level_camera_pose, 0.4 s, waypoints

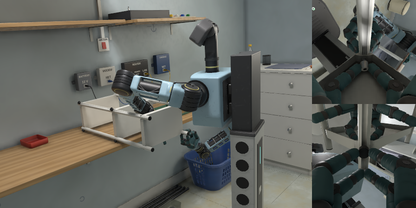R 119 545 1514, -48 -69 -54, -52 72 -46, 12, tips 19 -14 130, 19 14 131, -19 6 128, -19 -6 128. L 64 506 1512, 75 63 20, 48 -73 49, 112, tips 19 92 115, 19 -92 115, -19 -11 131, -19 14 133. Base. Camera 1346, -2 23 97, 100 8 0
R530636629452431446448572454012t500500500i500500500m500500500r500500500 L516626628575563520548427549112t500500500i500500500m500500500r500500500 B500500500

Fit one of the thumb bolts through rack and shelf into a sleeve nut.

R530636629452431447448572454000t500512495i500480491m500490495r500509495 L517627629i500501501m500510496r500492497
